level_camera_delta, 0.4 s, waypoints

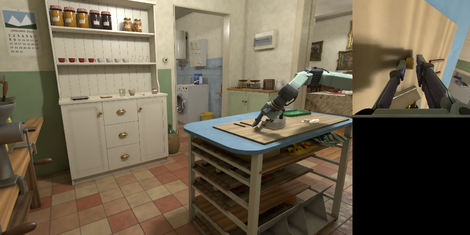R 454 308 1105, -37 81 46, -51 -59 62, 23. Base. Camera 1129, -1 22 98, 100 3 0

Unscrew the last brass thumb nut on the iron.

R522452474500500500500 B500500500
